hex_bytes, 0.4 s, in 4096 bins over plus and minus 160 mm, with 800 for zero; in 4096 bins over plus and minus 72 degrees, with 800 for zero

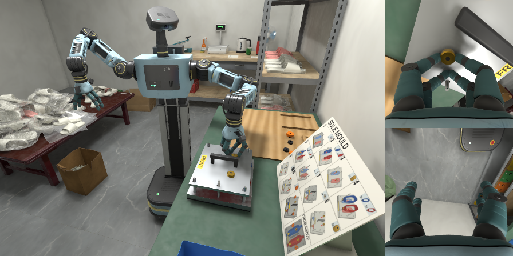R -561 406 1012, 0 100 0, 99 0 -12, 112, tips 19 -66 131, 19 66 131, -19 66 131, -19 -66 131. L 151 510 709, 2 100 -1, -97 1 -24, 21, tips 19 17 130, 19 -21 130, -19 -5 129, -19 6 129. Base. Camera 603, -1 48 88, 100 3 0

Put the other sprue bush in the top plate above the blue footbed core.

7FE7FB80280080080000080080080080080080080080080080080080080080481E800800800F0E800800800800800800800800800800800800800800800
